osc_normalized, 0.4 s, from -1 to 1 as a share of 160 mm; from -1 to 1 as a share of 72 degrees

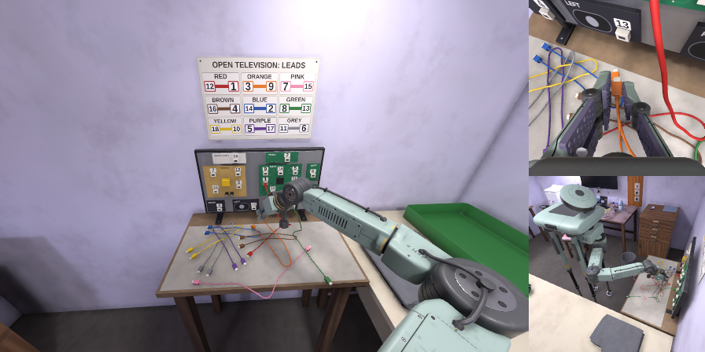R 814 -29 102, 50 41 -76, 40 -89 -21, 13. Base. Head -3 27. Camera 248 -5 566, 89 -5 -45, -5 -100 0

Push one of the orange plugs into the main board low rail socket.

[-0.240, 0.056, 0.453, 0.005, -0.031, -0.171, 1.00, 0.000, 0.000, 0.000, 0.000, 0.000]
